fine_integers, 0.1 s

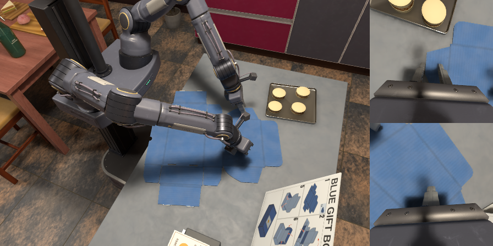R 688 -47 867, 28 31 -91, 95 -22 22, 0. L 604 148 867, 37 8 -92, 42 -91 9, 34. Base. Camera 830 -576 1759, -37 48 -79, 86 50 -10
68816,-4747,86741,-23108,-19245,-6529,0,60409,14845,86684,30037,6842,6124,3449,0,0,0

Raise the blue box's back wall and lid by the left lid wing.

68701,-4752,85279,-23111,-19269,-6344,0,60836,14120,86608,30021,6830,6123,3446,-7,17,2
